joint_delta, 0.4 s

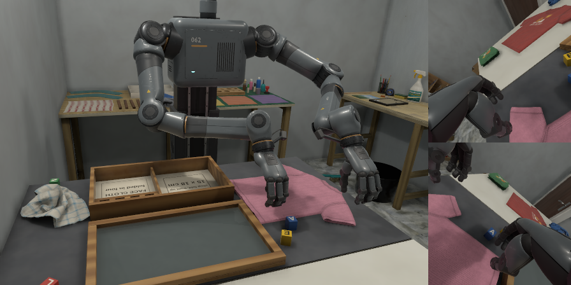R joints 34 12 -57 86 1 -76 67, 571 51 67, -1 0 -100, 100 1 -1, 26, tips 17 26 124, 25 68 125, 6 68 124, -15 69 121. L joints 36 59 -56 95 34 -49 57, 644 266 90, 1 -1 -100, -100 -1 -1, 49, tips 17 -13 124, 26 -78 125, 6 -78 125, -15 -78 121. Torso joints 727. Base. Camera 1278 -391 541, -88 31 -36, 32 95 4

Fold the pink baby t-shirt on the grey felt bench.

R496497495479494521505501t500500500i500500500m500499500r500500500 L497489480480479522516484t500492500i500507499m500507499r500506500 T499 B500500500
